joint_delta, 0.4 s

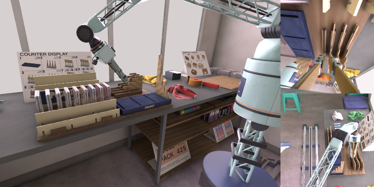R joints -29 71 55 -15 90 -24, 808 330 120, -38 -51 -78, 84 -55 -5, 15. Torso joints 251. Base. Camera 306 1095 354, 42 -84 -34, -89 -46 4

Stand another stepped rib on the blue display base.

R485545435444559492500 B500500500
